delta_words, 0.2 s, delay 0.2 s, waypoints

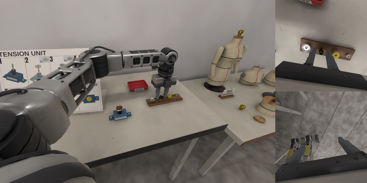R 445 250 -101, 0 100 0, 79 0 -61, 110. L 125 356 457, -1 100 0, 96 1 26, 33. Base. Head 38 36. Camera 397, 0 58 81, 100 0 0

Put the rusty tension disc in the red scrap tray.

R near 1 L left 10 up 62 near 5 tipaway 0 open 4 B500500500 E499500
